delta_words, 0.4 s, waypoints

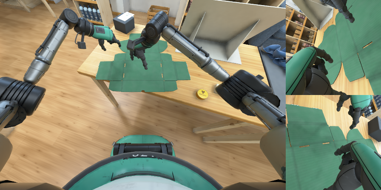R -22 381 383, 8 99 -9, -69 12 72, 65, tips 15 -8 124, 16 101 125, 6 44 74, -10 40 66, -21 39 60. L -183 384 509, 3 94 33, -97 11 -21, 53, tips 15 0 124, 15 -92 125, 6 -44 75, -10 -40 66, -21 -39 59. Base. Head 0 50. Camera 458, 0 90 44, 100 0 0

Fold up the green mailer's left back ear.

R right 7 down 13 away 8 tipaway 2 ccw 16 tipleft 3 close 1t500499501i500500500m500500501r500500500l500500500 L down 30 near 1 tipaway 0 close 20t500486484i500512485m500500500r500500500l500500499 B500500500 E501500
